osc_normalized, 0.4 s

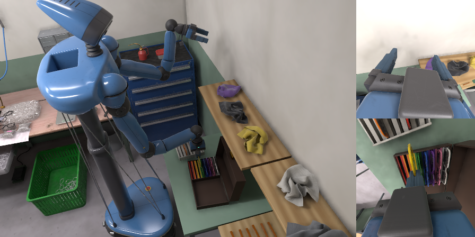R 470 -141 120, 0 1 -100, 99 -13 0, 4. L 675 234 743, 87 -32 -37, -35 -94 0, 94. Base. Camera 167 -1257 1463, 13 74 -66, 96 -26 -9

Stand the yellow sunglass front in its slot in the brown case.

[-0.073, -0.204, -0.129, -0.007, 0.000, -0.009, 0.90, 0.000, 0.000, 0.000, 0.000, 0.000, 0.000, -1.00, 0.000, 0.000, 0.000]
